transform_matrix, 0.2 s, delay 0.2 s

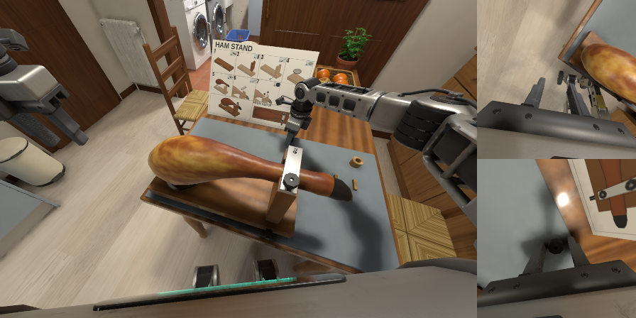R 557 -256 787, 0 0 -100, 80 -60 0, 44. L 359 301 1042, 0 1 -100, -4 -100 -1, 44. Base. Head -5 53. Camera 114 -7 1265, 60 -5 -80, -9 -100 0
right matrix: 0.599 0.801 -0.001 0.557 0.801 -0.599 -0.001 -0.256 -0.001 0.000 -1.000 0.787; gripper: 0.044
left matrix: 0.999 -0.039 -0.004 0.359 -0.039 -0.999 0.007 0.301 -0.005 -0.007 -1.000 1.042; gripper: 0.044
base: 0.000 0.000 0.000
head: -0.089 0.925

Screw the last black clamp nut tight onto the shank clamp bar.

right matrix: 0.598 0.801 0.000 0.557 0.801 -0.598 -0.001 -0.257 -0.001 0.000 -1.000 0.787; gripper: 0.000
